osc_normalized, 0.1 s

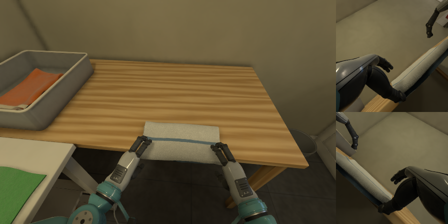R 420 -126 41, 76 24 -61, 58 19 79, 78, tips 15 1 125, 21 93 126, 4 93 125. L 421 111 41, 75 -25 -61, -58 19 -79, 78, tips 15 0 125, 21 -93 125, 4 -93 125. Base. Head 6 46. Camera 185 8 495, 69 7 -72, 10 -99 0

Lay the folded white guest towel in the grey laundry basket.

[-0.004, 0.000, -0.016, 0.006, -0.028, 0.003, -0.62, 0.000, 0.000, 0.000, 0.000, 0.000, 0.000, 0.000, 0.000, 0.000, -0.005, 0.003, -0.011, -0.015, -0.023, 0.004, -0.63, 0.000, 0.000, 0.000, 0.000, 0.000, 0.000, 0.000, 0.000, 0.000, 0.000, 0.000, 0.000, 0.000, 0.000]
